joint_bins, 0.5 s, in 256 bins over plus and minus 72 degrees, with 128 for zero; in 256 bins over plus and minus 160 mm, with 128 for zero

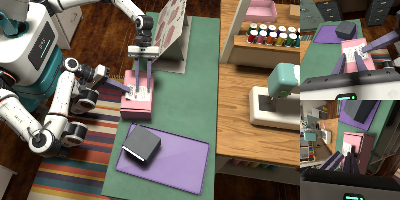R joints 86 35 -80 130 -141 93 173, 514 -80 112, 79 10 -60, -60 -7 -80, 0. L joints 97 22 -90 69 -56 60 -43, 581 -50 123, 8 -71 -70, -99 -11 0, 36. Torso joints 217. Base. Camera 737 -615 1016, -11 48 -87, 98 18 -2

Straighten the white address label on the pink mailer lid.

128 128 128 128 128 128 128 0 124 125 127 127 126 124 128 72 129 128 128 128
